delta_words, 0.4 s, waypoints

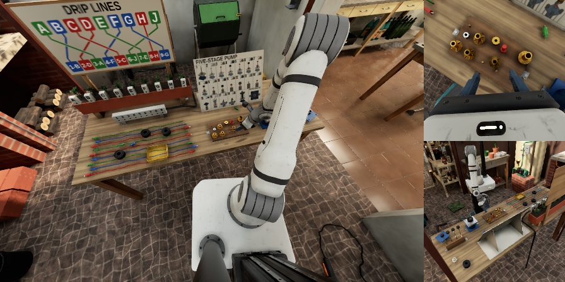R 179 699 537, -35 89 29, 63 0 78, 67. Base. Camera 788, 0 85 52, 100 0 0

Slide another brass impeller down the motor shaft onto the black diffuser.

R left 35 down 10 away 34 tipleft 1 B500500500
